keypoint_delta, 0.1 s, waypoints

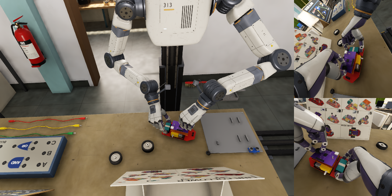R 53 747 551, 51 84 -17, -28 -3 -96, 33, tips 21 14 124, 16 81 125, 6 44 73, -10 40 65, -22 40 58. L 144 702 519, 3 100 1, 93 -3 37, 3, tips 10 -34 124, 21 -60 125, 6 -45 70, -10 -41 62, -22 -40 56. Base. Camera 771, -5 70 72, 100 7 0

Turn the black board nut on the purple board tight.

R501508499496501502499504510t494501500i500498500m500500499r500500500l500500500 L501501498493500500502499504t500486498i502512497m500500500r500500499l501500499 B500501500
